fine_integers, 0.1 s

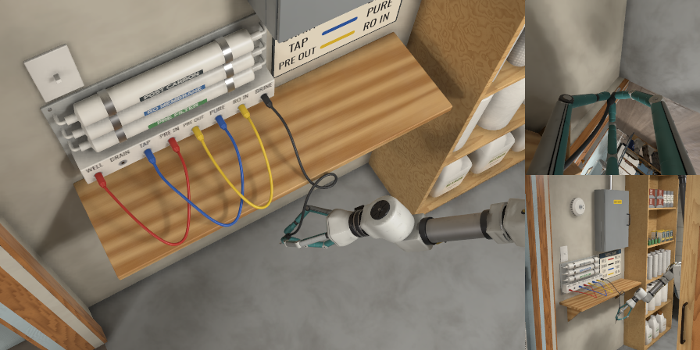R 685 -119 577, 44 56 -70, -88 40 -24, 11, tips 0 -11 199, 10 6 198, -11 6 199. Base. Camera 234 211 2092, 37 -21 -90, -49 -87 0
68460,-11925,57691,-13734,19181,2758,1109,0,-1132,19885,1038,585,19841,-1124,571,19936,0,0,0

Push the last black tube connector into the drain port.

67676,-11964,59544,-12644,19891,2971,1512,0,1069,18985,-1162,-915,18841,1476,-1129,18636,7,-5,0
